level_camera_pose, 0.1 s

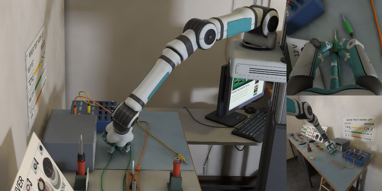R -65 829 1605, -15 76 63, 17 65 -74, 25, tips 0 -21 146, 20 -7 146, 12 16 147, -12 16 147, -21 -7 146. Camera 853, 2 36 93, 100 -5 0
R484707651485576563517565426025t500500500i500500500m500500500r500500500l500500500

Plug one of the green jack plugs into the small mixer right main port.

R484708651485576563517565426019t500503500i497501500m498498500r502498500l503501500
